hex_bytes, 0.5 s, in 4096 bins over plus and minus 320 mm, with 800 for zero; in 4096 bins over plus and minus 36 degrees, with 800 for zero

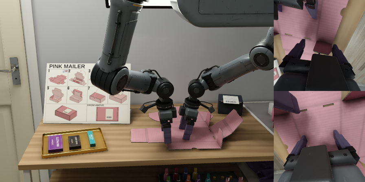R 210 638 1323, -20 98 -1, -3 0 100, 94. L 121 606 1234, 9 99 5, 3 5 -100, 94. Base. Camera 655, 0 32 95, 100 0 0

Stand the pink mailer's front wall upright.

800800800800800800011807788788800800800015800800800
